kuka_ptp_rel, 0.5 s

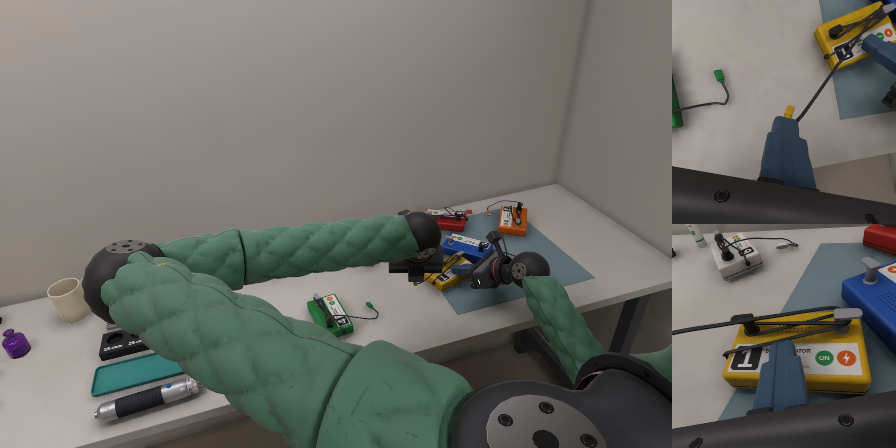R joints 8 -2 -4 108 26 -58 152, 813 -104 44, 78 44 -44, 49 -87 1, 0. L joints 88 42 -104 123 52 -66 -110, 702 70 159, 46 -16 -87, -35 -94 -1, 0. Torso joints 733. Camera -66 406 845, 82 -18 -54, -26 -96 -8

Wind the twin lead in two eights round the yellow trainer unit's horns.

R: GRIP(0.4)
L: PTP_REL {A1 -6.71, A2 -0.13, A3 -3.03, A4 -2.58, A5 -8.59, A6 3.27, A7 1.64}
